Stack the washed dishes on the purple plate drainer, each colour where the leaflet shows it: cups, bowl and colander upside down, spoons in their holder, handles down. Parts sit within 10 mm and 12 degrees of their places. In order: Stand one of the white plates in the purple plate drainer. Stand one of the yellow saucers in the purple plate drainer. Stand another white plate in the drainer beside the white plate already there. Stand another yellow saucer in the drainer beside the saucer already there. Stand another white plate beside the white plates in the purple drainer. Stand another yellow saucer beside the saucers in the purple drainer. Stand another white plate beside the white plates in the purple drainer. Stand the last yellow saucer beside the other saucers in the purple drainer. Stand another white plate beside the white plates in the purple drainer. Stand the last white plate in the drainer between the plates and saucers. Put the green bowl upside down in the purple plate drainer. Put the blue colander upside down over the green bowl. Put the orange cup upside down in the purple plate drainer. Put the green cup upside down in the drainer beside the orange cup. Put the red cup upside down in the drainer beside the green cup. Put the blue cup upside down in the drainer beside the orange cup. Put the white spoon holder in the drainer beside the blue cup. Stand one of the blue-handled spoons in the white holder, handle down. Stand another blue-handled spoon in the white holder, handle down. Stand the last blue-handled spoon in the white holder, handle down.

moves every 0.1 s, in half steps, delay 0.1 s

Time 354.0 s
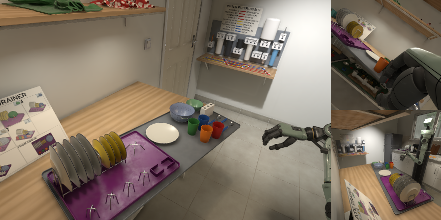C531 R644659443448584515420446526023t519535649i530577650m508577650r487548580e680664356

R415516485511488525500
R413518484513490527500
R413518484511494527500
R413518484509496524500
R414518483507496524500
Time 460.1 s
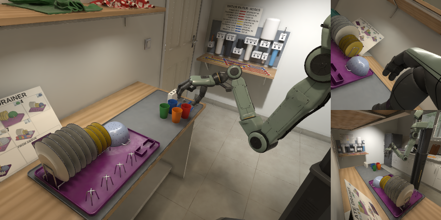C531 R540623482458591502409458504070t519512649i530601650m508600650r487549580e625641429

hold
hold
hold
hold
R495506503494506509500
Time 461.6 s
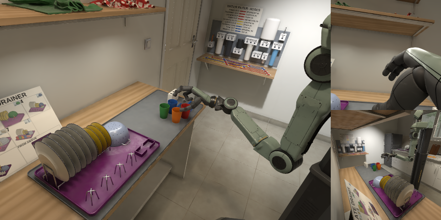C531 R532632489414551502461431561070t519512649i530601650m508600650r487549580e640644402

R497534514481538525500
R500532512483538523500
R502532509488536520500
R503532507493534517500
R505532505493534517500
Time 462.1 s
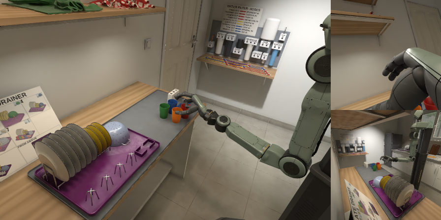C531 R531640493409532526501439579070t519512649i530601650m508600650r487549580e647643398

R507528504492534519500
R508530502492534519500
R508528500492536519500
R508528500488536520500
R511530498485536523500
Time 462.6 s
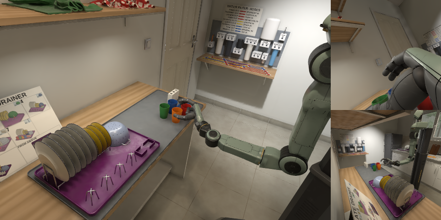C531 R534648495418519554538449577070t519512649i530601650m508600650r487549580e646643402

R511532498481538525500
R509536496477542524500
R507538493473544523500
R506540491471546523500
R506544489467550524500
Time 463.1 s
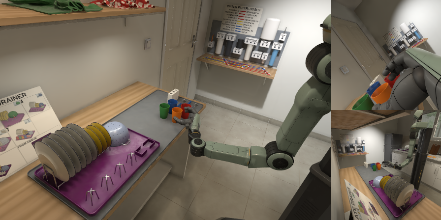C531 R539657495440515579575476562070t519512649i530601650m508600650r487549580e632644408

R502536488468546518500
R498524489475534511500
R497512493485518505500
R498502498494506501500
hold
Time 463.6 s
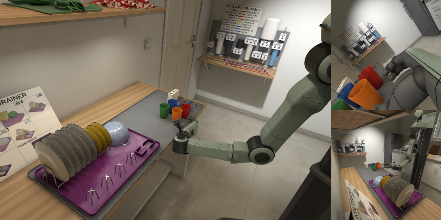C531 R541666493467527590594500535070t519512649i530601650m508600650r487549580e614641411

hold
R498500502
R496504507
R494508517
R490512531
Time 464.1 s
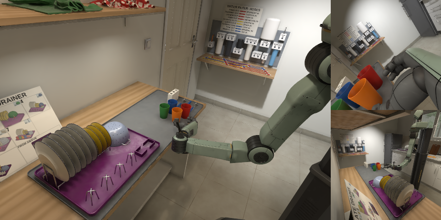C531 R540666493467528590594500534070t519512649i530601650m508600650r487549580e613641412

R488516540
R485516542
R486512540
R487508534
R490504529
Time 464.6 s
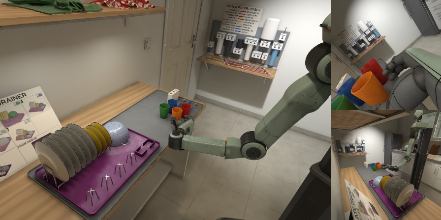C531 R537670504467527590594500534070t519512649i530601650m508600650r487549580e607639416

R491506527
R489508526500500502500
R492508521
R498508512
R501506504
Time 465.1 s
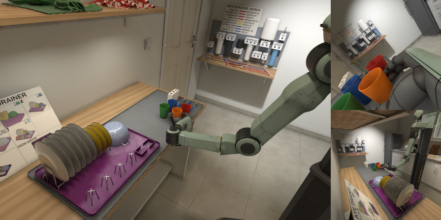C531 R534670510468529590594499534070t519512649i530601650m508600650r486548580e602637419

hold
hold
Rt500504500i500496500m500496500
Rt500505500i500495500m500495500
Rt500505500i500495500m500495500
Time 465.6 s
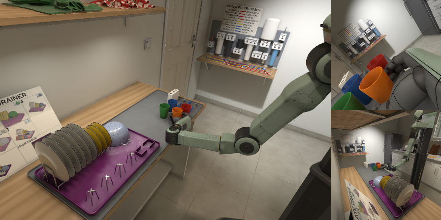C531 R534670511468529590594499534069t519512649i530600650m508600650r486548580e602637419

Rt500504500i500495500m500495500
Rt500504500i500495500m500495500
Rt500504500i500495500m500495500
Rt500504500i500495500m500495500
Rt500499500i500501500m500495500
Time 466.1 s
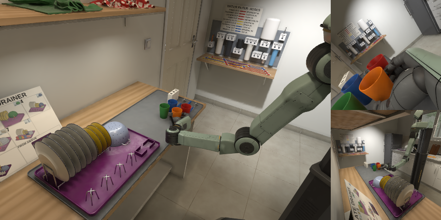C531 R534670511468529590594500534054t519519649i530592650m508591650r486548580e602637419

Rt500503500i500499500m500499500
Rt501508499i500497500m500498499r500500498
Rt501514498i500494499m500496498r500500496
Rm500495498
R502498498t500514498i499493499m499493498r500500496
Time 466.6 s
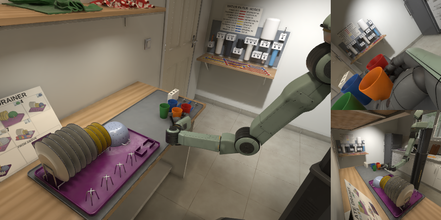C531 R534670511468529590594499534051t520521649i531591650m508590650r486548577e602637419

R503490496t500513498r500500497
R499476494504498501500r500500497
R497462487507494497500r500501497
R488458477514484491500
R476464467526472483500i500493499r500501497
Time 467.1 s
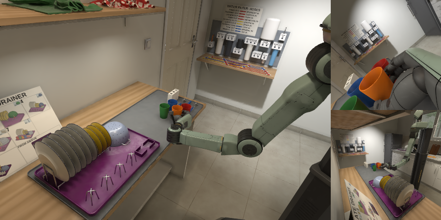C531 R534664509465526590593497537051t519521648i530591650m508589650r486549572e605638418

R466470456536464475500
R458476447541456470500r500501497
R452480437544454464500
R448480432546454462500
R447480430548456463500r500502499
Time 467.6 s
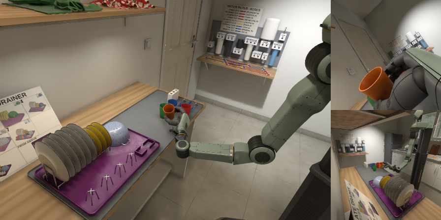C531 R521656494438511578567455560050t519521648i531591650m508589650r486550568e616641412

R446480426551458461500
R446482424551460461500
R448482424553464462500
R448482424555468462500
R448484422554472464500
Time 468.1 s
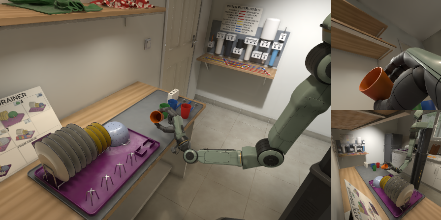C531 R505650473417507555521412543050t519521648i531591650m508589650r486552567e625643410

R448486422556474466500
R450488423558476467500
R452488425557478469500
R454490425557482473500
R456490426558484475500
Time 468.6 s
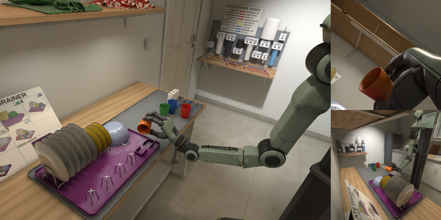C531 R491647451410510542485401492050t519521648i531591650m508589650r486552567e627643410

R457492428558484477500
R459494429557486479500
R461498429557488481500
R463500431557490483500
R465502432556492485500
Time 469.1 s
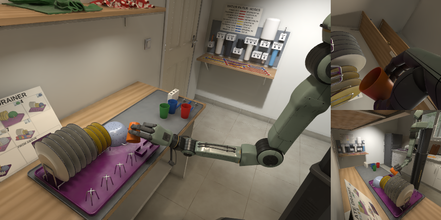C531 R479645431408507538470426440050t519521648i531591650m508589650r486552567e624643410

R467506432556492485500
R468510434554492486500
R470514435553492488500
R473518433553494490500
R474518436551494490500
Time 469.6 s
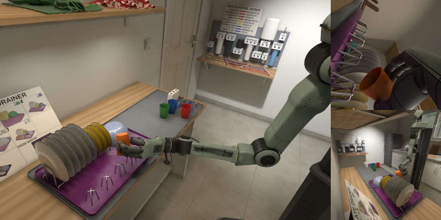C531 R470647413406499535467471410050t519521648i531591650m508589650r486552567e619642409

R480518447540494492500
R487512465527496495500
R494506480515498497500
hold
hold
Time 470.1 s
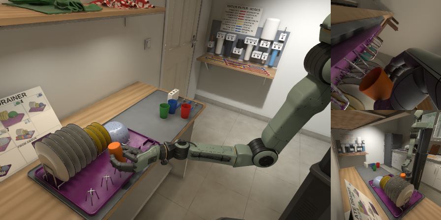C531 R466650402405494532468500405050t519521648i531591650m508589650r486552567e616642408

R500508502
R500518502500498498500
R500530500
R500538500
R500544500
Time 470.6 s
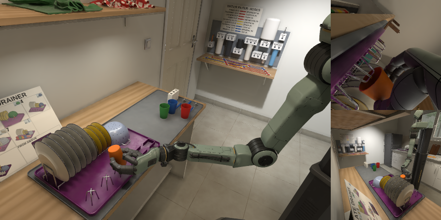C531 R466656402405495531469500405050t519521648i531591650m508589650r486552567e615641408

R500542500
R500534500
R500524500
R500516500
R500508500
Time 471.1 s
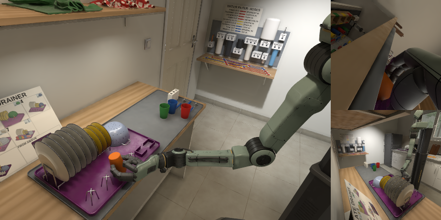C531 R466665402405495530469500405050t519521648i531591650m508589650r486552567e613641408

hold
hold
Rt501510499i499494499m501495499
Rt500503500i500498500m500498500
Rt500499500i500501500m500501500
hold
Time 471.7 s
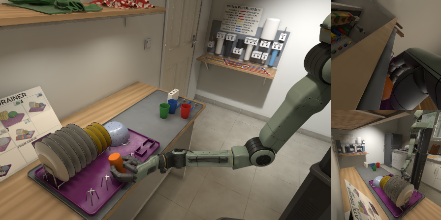C531 R466665402405495530469500405051t519520649i530591650m508589650r486552567e613641408

Ri500501500m500501500
Rt500499500i500501500m500501500
Ri500502500m500502500
Rt500499500
R502500500i500501500
R506500499m500502500r500499502
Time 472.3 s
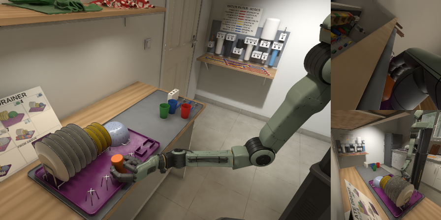C531 R466665402405495530469500405056t519518649i531594650m508592650r486552567e613641408

R513500497r500498505
R526496491r500499506
R537492487r500499506
R548486483500502502500r500499506
R553480482r500498505
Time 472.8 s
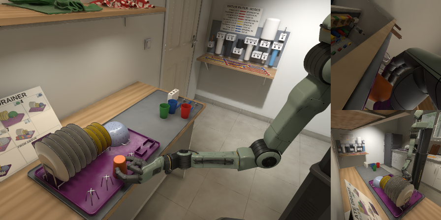C531 R473664400405495531469500405057t519518649i531594650m508594650r486550574e619642408

R544482486r500499504
R530486492
R515490495
hold
hold
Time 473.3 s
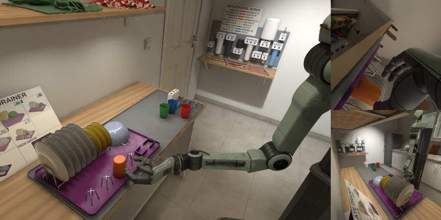C531 R482660397405495531469500405057t519518649i531594650m508594650r486549579e630644407

hold
hold
R496488511492502500500t501499500i500502500m500502500
R489474526480508500500t501495500i500506500m500505500
R478458547467516501500t500492500i500509500m500509500
R470446567459524502500t500489500i500510500m500510500
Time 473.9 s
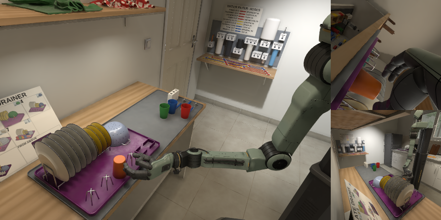C531 R480657401407498536464489407063t520515649i531598650m508597650r486549579e630644407

R463444582459532500500t500489500i500511500m500511500
R459450590466538497500t500488500i500511500m500511500
R459454594471542494500t500489500i500511500m500511500
R459462600473546492500t500489500m500511500
R458468606471548490500t500489499i500510500m500511500
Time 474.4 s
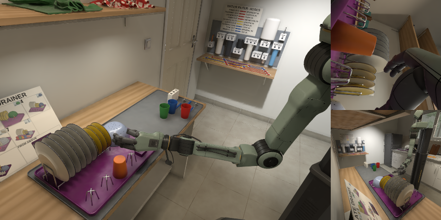C531 R470644427424517563436462433099t519497649i531615650m508615650r486549579e621642408

R458476608470550488500t500491499i500509500m500509500
R456488605463548482500
R455498599455544479500
R456508587452536474500
R460514578451530472500i500502499
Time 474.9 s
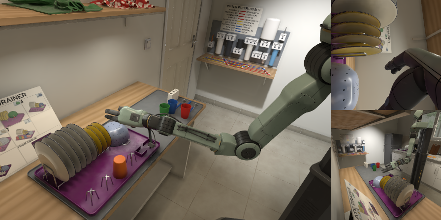C531 R459642456461552576411459482115t519487647i531623650m508625650r486549579e597636411

R464516566449524469500
R468516557449516469500
R474516550448512473500
R479516543449510479500
R483516535452510484500
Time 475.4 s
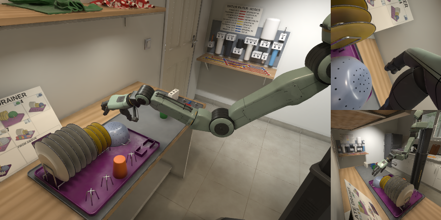C531 R452649472493589545402485514115t519487647i530621651m508625650r486549579e571617423

R486518530453510489500
R489520524455510493500
R494522519458510496500
R498526512469508500500
R501530506482506500500
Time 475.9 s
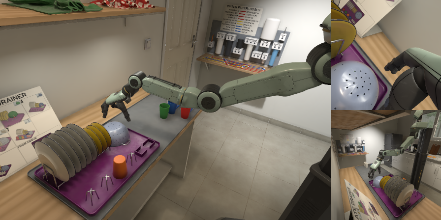C531 R449656477504600505403503526115t519487647i530621651m508625650r486549579e558597438

R502534500
R500534498
R503536496500500502500
R502528498
R502520500
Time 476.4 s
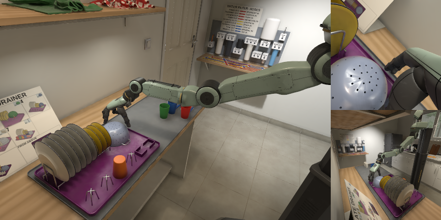C531 R449665476504600499404504528115t519487647i530621651m508625650r486549579e556594441

R502512500
R500504500
hold
R500500500
hold
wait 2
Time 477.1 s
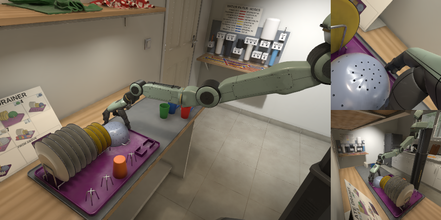C531 R450667477503600499404503528115t519487647i530621651m508625650r486549579e556593441

hold
R502500498
hold
hold
hold
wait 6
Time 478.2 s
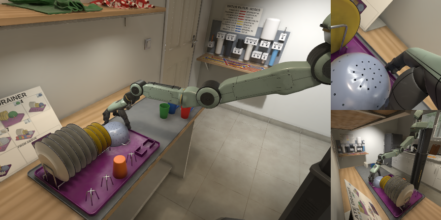C531 R450667476503600499404503528115t519487647i530621651m508625650r486549579e557594440

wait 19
R502498498
R505498497
R506500493
R508500491
R510502490
